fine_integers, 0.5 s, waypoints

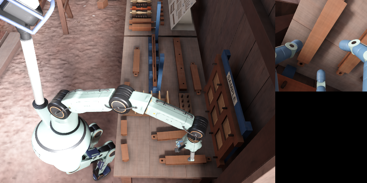R 331 -570 119, 0 0 -100, 61 79 0, 73, tips 0 -45 147, 38 22 147, -38 22 147. Base. Camera -173 -778 1289, 37 45 -81, 77 -63 0
33111,-56977,11914,-10081,-29726,-14,7296,0,-4491,14654,3831,2215,14678,-3835,2214,14677,0,0,0

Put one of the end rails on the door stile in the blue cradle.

33071,-57172,1892,-10080,-29725,-16,7371,0,-4441,14619,3866,2225,14681,-3870,2225,14681,-2,-8,-1
